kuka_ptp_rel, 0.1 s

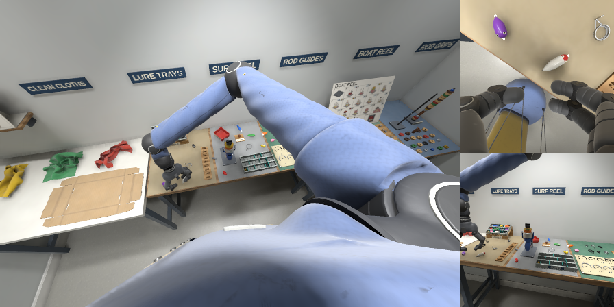R joints 80 -1 -117 95 -65 -11 -114, 557 173 75, -2 -3 -100, 50 -87 1, 37, tips 0 -31 158, 15 29 160, -15 29 160. Torso joints 916. Head -15 56. Camera 127 -20 937, 53 -14 -83, -26 -97 0

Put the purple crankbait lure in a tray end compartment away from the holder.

PTP_REL {A1 0.04, A2 -2.14, A3 -0.09, A4 -3.15, A5 0.45, A6 1.48, A7 -4.04}
GRIP(37.1)
